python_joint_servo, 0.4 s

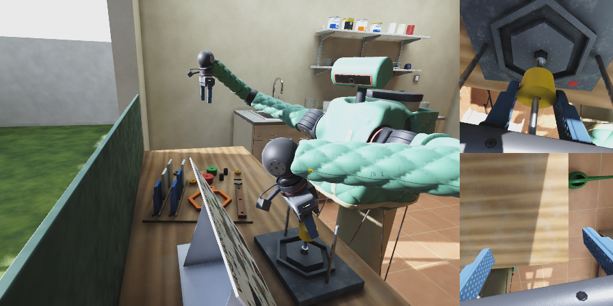R joints 132 80 -101 110 -72 116 -147, 568 -558 1174, 0 0 -100, 0 -100 0, 110. L joints 120 62 -117 116 118 -104 39, 593 369 972, -42 9 -90, -21 -98 0, 43. Torso joints 530. Camera 991 786 1344, -37 -87 -32, -92 38 3
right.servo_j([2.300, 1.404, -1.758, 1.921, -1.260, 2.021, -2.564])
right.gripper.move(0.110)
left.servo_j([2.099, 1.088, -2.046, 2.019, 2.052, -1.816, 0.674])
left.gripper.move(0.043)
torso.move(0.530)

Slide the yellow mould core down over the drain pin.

right.servo_j([2.299, 1.405, -1.758, 1.922, -1.261, 2.020, -2.564])
left.servo_j([2.067, 1.089, -2.072, 2.029, 2.013, -1.767, 0.668])
left.gripper.move(0.033)
torso.move(0.531)
